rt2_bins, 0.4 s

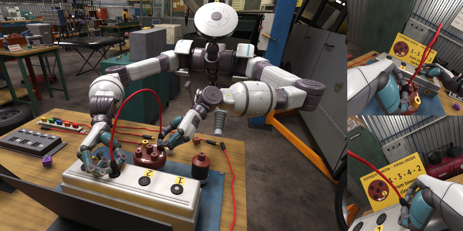R 1087 -140 123, 32 77 -56, 93 -36 5, 5, tips 27 37 133, 28 69 136, 8 56 79. L 910 -68 124, 30 -77 -56, -92 -38 3, 4, tips 23 -37 133, 28 -68 137, 9 -56 79. Base. Camera 1451 140 536, -85 -25 -47, -29 96 2

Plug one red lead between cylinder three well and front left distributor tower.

0 127 128 131 127 129 128 255 128 128 128 128 128 128 128 128 128 127 128 131 128 128 128 255 128 128 128 128 128 128 128 128 128 128 128 128
